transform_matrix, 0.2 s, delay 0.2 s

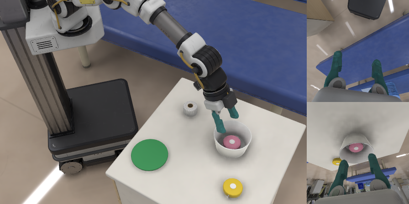R 439 -685 95, 25 -33 -91, 80 61 0, 49. L 402 -22 154, 0 0 -100, 0 100 0, 72. Camera 166 -1261 887, 9 66 -75, 97 -21 -7
right matrix: -0.552 0.796 0.248 0.439 0.725 0.605 -0.329 -0.685 -0.412 -0.001 -0.911 0.095; gripper: 0.049
left matrix: -1.000 0.000 -0.002 0.402 0.000 1.000 0.003 -0.022 0.002 0.003 -1.000 0.154; gripper: 0.072

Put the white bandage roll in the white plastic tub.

right matrix: -0.574 0.777 0.257 0.396 0.710 0.629 -0.317 -0.604 -0.408 0.000 -0.913 0.081
left matrix: -1.000 0.000 0.000 0.402 0.000 1.000 0.001 -0.022 0.000 0.001 -1.000 0.154
